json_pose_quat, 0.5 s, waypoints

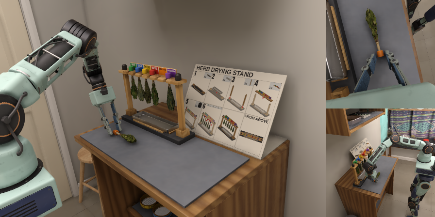R 493 329 38, -1 -34 -94, -100 1 1, 34. Base. Camera -26 -653 529, 60 72 -36, 74 -67 -10
{"arm": {"position": [0.493, 0.329, 0.038], "rotation": [0.127, 0.693, -0.699, 0.119], "gripper": 0.034}, "base": [0.000, 0.000, 0.000]}

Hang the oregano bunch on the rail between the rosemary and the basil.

{"arm": {"position": [0.493, 0.330, 0.038], "rotation": [0.125, 0.695, -0.697, 0.123], "gripper": 0.018}}
